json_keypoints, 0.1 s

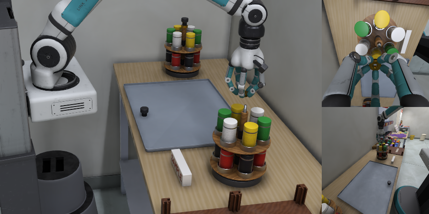R 598 -242 277, 0 0 -100, -50 86 0, 26, tips 0 -21 145, 20 -6 145, 12 16 145, -12 17 145, -20 -7 145. Base. Camera -131 -1327 873, 34 82 -46, 93 -37 3
{"arm": {"points": [597.5, -242.8, 396.7, 609.2, -262.1, 276.6, 586.4, -222.6, 276.7], "thumb": [0.0, -21.3, 144.7], "index": [19.7, -6.2, 144.5], "middle": [11.9, 16.2, 144.6], "ring": [-12.3, 17.0, 144.6], "little": [-20.3, -6.7, 145.2]}, "base": [0.0, 0.0, 0.000]}

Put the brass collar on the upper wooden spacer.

{"arm": {"points": [586.1, -276.1, 407.4, 593.7, -289.5, 287.4, 578.3, -262.8, 287.4], "thumb": [0.0, -10.0, 139.0], "index": [2.9, -2.6, 135.6], "middle": [2.7, 3.7, 135.7], "ring": [-3.0, 3.9, 135.9], "little": [-3.3, 0.3, 134.2]}, "base": [-0.1, 0.1, 0.000]}
